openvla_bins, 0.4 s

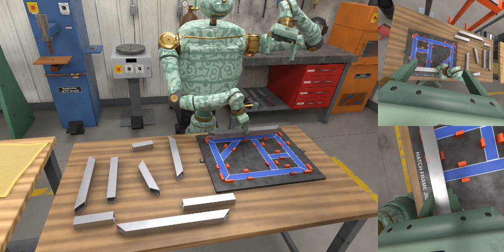R 294 20 1232, 38 74 56, 19 53 -83, 32. L 397 -310 1032, -19 98 -2, -96 -19 -21, 110. Base. Camera 739, 3 -84 -54

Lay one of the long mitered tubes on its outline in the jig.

128 138 134 128 128 128 3 128 128 128 128 128 128 255 128 128 128
